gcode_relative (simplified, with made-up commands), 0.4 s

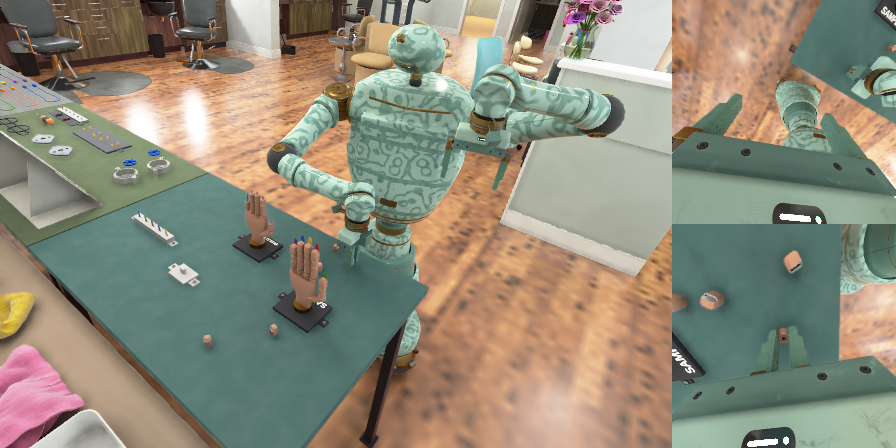R 444 -23 31, 0 0 -100, -97 26 0, 14. L 391 223 343, 0 1 -100, 0 -100 -1, 110. Base. Camera 1255 195 749, -77 -26 -58, -37 93 7

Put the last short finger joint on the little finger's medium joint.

T1 G91 G1 X-8.9 Y-97.3 Z48.7 A0.0 B0.0 C0.0 S11.8
